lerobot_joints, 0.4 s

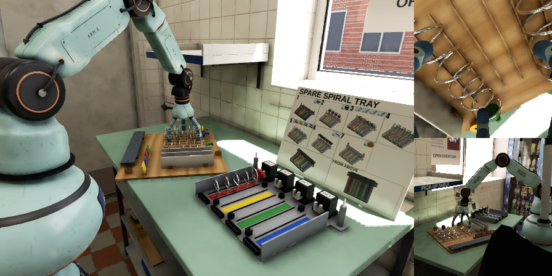R joints -27 47 89 2 34 24, 510 281 71, 7 9 -99, 100 2 7, 123, tips 0 -69 147, 60 35 146, -60 35 147. Torso joints 313. Base. Camera 8 -653 451, 52 78 -35, 83 -56 0
{"j1.pos": -27.0, "j2.pos": 47.4, "j3.pos": 88.9, "j4.pos": 1.6, "j5.pos": 33.5, "j6.pos": 24.0, "grip.pos": 87, "thumb_x.pos": 0.0, "thumb_y.pos": -69.4, "thumb_z.pos": 146.6, "index_x.pos": 60.5, "index_y.pos": 34.8, "index_z.pos": 146.5, "middle_x.pos": -60.2, "middle_y.pos": 34.6, "middle_z.pos": 146.6, "t1.pos": 313.2, "forward.pos": 0.0, "left.pos": 0.0, "turn_left.pos": 0.0}

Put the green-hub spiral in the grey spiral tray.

{"j1.pos": -27.1, "j2.pos": 47.9, "j3.pos": 88.7, "j4.pos": 1.7, "j5.pos": 33.2, "j6.pos": 24.0, "grip.pos": 85, "thumb_x.pos": 0.0, "thumb_y.pos": -63.9, "thumb_z.pos": 147.0, "index_x.pos": 60.2, "index_y.pos": 35.2, "index_z.pos": 146.3, "middle_x.pos": -55.3, "middle_y.pos": 31.7, "middle_z.pos": 147.0, "t1.pos": 313.2, "forward.pos": 0.0, "left.pos": 0.2, "turn_left.pos": 0.0}
